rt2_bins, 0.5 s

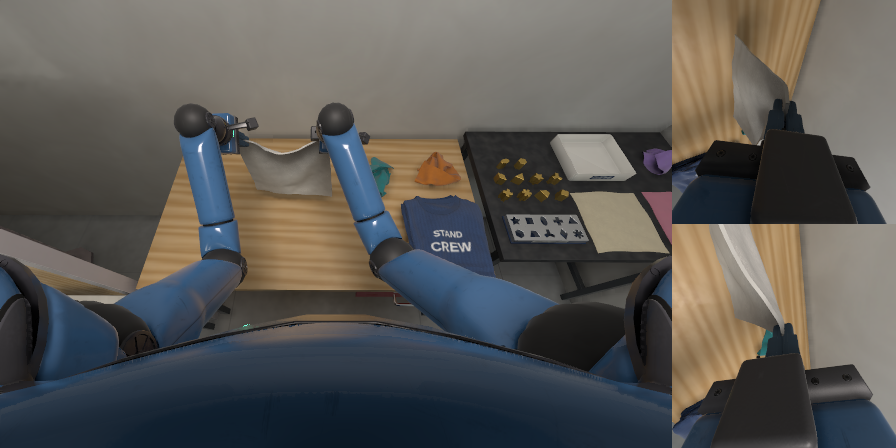R 663 34 1170, 57 14 -81, 82 1 57, 3. L 661 277 1171, 57 -10 -81, 82 1 58, 7. Base. Head 0 63. Camera 94 0 1743, 45 0 -89, 0 -100 0

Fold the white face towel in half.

0 101 126 124 128 133 128 255 101 129 124 128 133 128 241 128 128 128 128 128
